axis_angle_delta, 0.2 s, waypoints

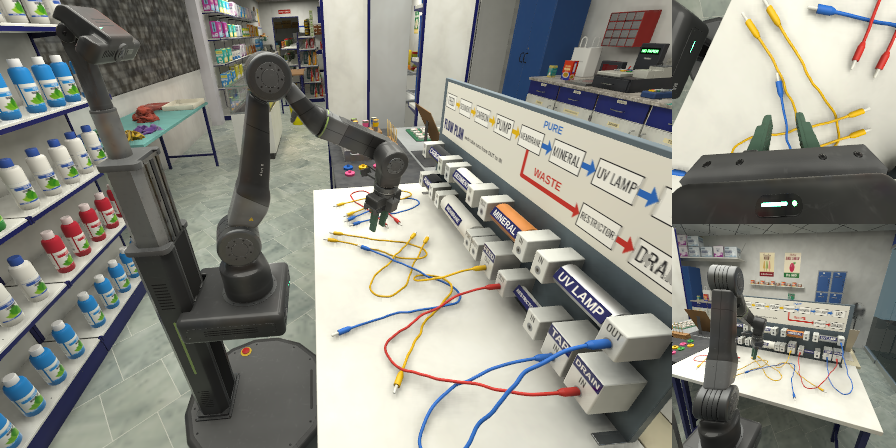R 469 73 114, -12 15 -98, 78 63 0, 33. Base. Camera 305 -789 635, 4 86 -51, 100 -7 -5

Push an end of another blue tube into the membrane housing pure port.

position: -2.3 2.1 -1.4; rotation: -0.05 -0.05 1.00 9.5
base: 0.0 0.0 0.0
